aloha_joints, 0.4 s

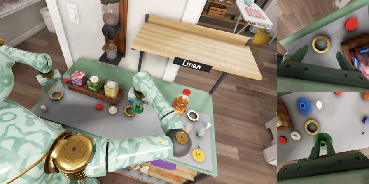R joints 98 69 -84 114 128 -114 81, 456 -341 141, 1 0 -100, 3 -100 0, 22. L joints 113 42 -113 115 115 -85 149, 455 178 78, 1 -1 -100, 79 -61 1, 93. Torso joints 258. Base. Camera -9 -401 802, 65 10 -75, 27 -96 11
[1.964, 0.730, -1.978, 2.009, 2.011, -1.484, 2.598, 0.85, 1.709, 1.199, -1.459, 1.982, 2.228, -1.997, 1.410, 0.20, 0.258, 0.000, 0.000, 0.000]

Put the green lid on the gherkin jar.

[1.918, 0.740, -2.006, 2.004, 1.945, -1.440, 2.667, 0.85, 1.825, 0.870, -1.508, 1.904, 2.320, -2.037, 1.710, 0.00, 0.258, 0.000, 0.000, 0.000]
